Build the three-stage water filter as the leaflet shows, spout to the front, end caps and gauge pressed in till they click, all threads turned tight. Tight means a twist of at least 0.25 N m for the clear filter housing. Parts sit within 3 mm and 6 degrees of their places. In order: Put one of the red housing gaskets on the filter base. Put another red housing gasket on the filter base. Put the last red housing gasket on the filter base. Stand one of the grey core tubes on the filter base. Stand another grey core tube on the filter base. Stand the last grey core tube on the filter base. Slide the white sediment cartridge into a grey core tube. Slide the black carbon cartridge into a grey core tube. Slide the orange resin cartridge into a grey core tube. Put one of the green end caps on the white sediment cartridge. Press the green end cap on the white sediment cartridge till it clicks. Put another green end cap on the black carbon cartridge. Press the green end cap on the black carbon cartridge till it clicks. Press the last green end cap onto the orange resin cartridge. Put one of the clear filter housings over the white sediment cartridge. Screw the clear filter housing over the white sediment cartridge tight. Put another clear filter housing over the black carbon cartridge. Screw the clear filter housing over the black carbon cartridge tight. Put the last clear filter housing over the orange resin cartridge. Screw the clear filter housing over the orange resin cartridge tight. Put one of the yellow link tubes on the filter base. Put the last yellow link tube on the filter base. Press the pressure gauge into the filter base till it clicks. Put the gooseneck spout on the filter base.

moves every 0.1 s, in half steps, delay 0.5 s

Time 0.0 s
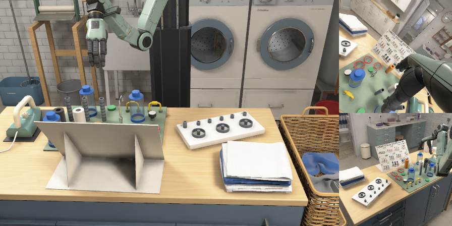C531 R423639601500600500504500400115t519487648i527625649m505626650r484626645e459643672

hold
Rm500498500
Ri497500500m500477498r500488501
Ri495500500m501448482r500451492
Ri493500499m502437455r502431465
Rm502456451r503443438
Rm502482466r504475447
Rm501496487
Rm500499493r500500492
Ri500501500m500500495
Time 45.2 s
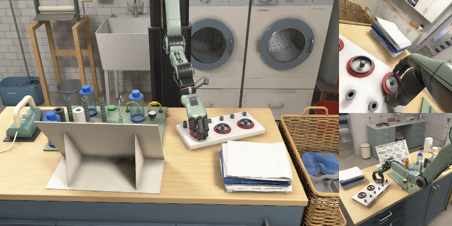C531 R525706553502600500526500404071t520508648i531599650m508598650r486552567e503649667

Rm500499500r500498505
R501496498t500503500r500498505
R498478499t500506501i500496500m500494501
R491458501502502501500t500509500i500493499m500492500
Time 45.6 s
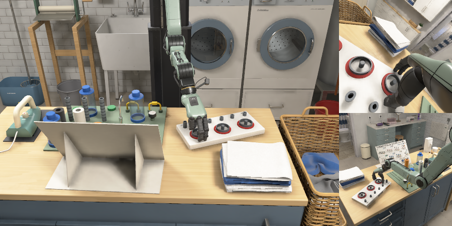C531 R525706553502600500524500403088t520502649i531608650m508610650r487551571e503650667

R464448506502510501500t500511500i500490500m500490500
R435448511502518501500t500510500i500490500m500489500
R414454514503522499500t499510500i500490500m500489500
R404456515503526499500t499509500i500490500m500489500
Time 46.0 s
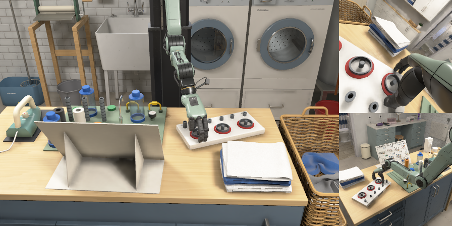C531 R525706553502600500524500403089t520503648i531610650m508613649r487549578e503650667

R400460518504528501500t500501500i500495500m500495500
R402462519504526501500t500502500i500496500m500495500
R402462521502526501500t500500499i500499500m500499500
R399462522501528503500t500505499i499497499m500498499r500500498
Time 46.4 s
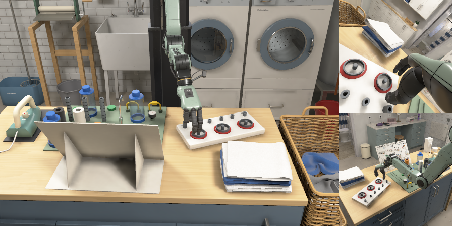C531 R517696555501600501517500401066t520515649i531599650m508602650r487548580e501650668

R400464524503528503500t500501500i500499500m500498500r500501500
R400464526504526501500t500501500i500499500m500499500
R400466526502526501500t500505500i500497500m500497500r500500498
R401468529501528503500t500500501i499500500m501500500r500499500
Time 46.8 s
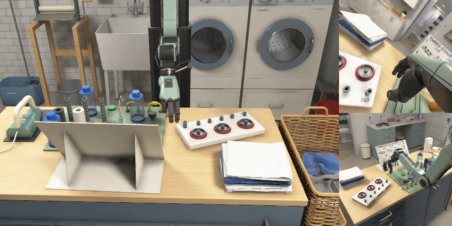C531 R496687558502600502498502400051t519521649i531590650m508592650r487548580e496651671

R400472531503528503500t500499500i500502500
R400474533502528501500i500502500m500501500
R399478534502528501500t500499500
R398482536501526503500
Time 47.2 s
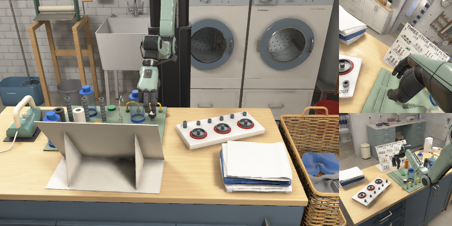C531 R475678564502600502477503403046t519523648i531588650m508589649r487549580e491651672

R399486539501526503500
R401490540501528503500
R401494540501528503500
R401498541499528502500
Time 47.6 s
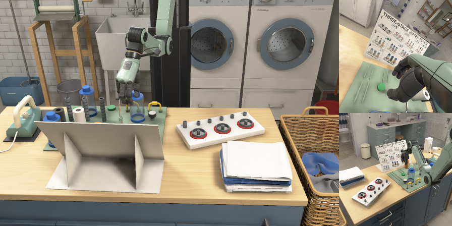C531 R453672571503600502457503410045t519524648i530588650m509589649r487548579e486651672

R402506544499530504500
R405516547499530504500
R410524545499528504500
R420532540499524504500
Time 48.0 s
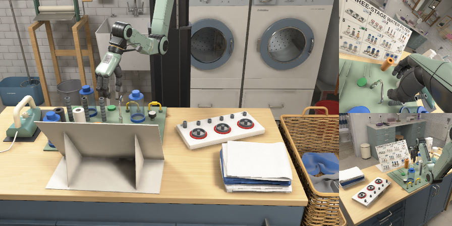C531 R430669579502600502439503420046t519524649i530588650m508589649r487548580e479650672

R448538526499516504500
R476540515499508502500
R494526506
R500508500
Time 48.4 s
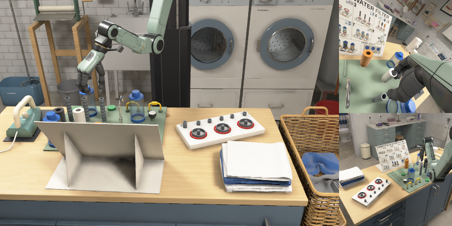C531 R409670589502600501423502436046t519524649i530588650m508589649r487548580e473649674

hold
hold
hold
R502516501t500504500i500497500m500497500
